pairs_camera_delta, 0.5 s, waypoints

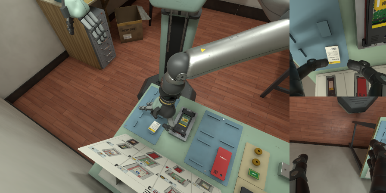R -241 -255 625, 5 54 84, 93 28 -23, 126, tips 0 -75 145, 23 74 147, 0 74 147, -23 74 147. L 64 111 655, -11 66 74, 65 61 -45, 35, tips 0 28 130, 23 -100 132, 0 -25 131, -23 -103 129. Base. Camera 660, -5 -54 -84

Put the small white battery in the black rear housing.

R: position x=+0 y=+0 z=+0 rotation rx=+0.0 ry=-0.1 rz=+0.0 index index_x=+0 index_y=+0 index_z=+0 middle middle_x=+0 middle_y=+0 middle_z=+0 ring ring_x=+0 ring_y=+0 ring_z=+0 | L: position x=-21 y=+14 z=+14 rotation rx=-0.4 ry=-9.8 rz=-8.6 grip=+1 thumb thumb_x=+0 thumb_y=-1 thumb_z=-1 index index_x=+0 index_y=-4 index_z=-4 middle middle_x=+0 middle_y=+0 middle_z=+0 ring ring_x=+0 ring_y=+1 ring_z=+0 | base forward=+0 left=+0 turn_left=+0.0
